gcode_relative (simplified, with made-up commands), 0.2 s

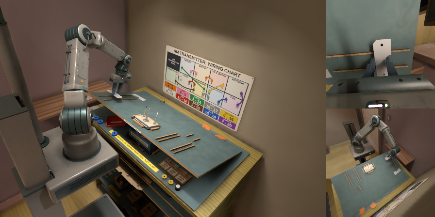R 435 311 1000, -32 0 -95, -95 -3 32, 29. Base. Camera -188 -739 1700, 59 59 -56, 73 -68 7

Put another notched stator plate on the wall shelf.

G91 G1 X2.8 Y22.3 Z10.6 A0.1 B-1.7 C6.8 S23.2
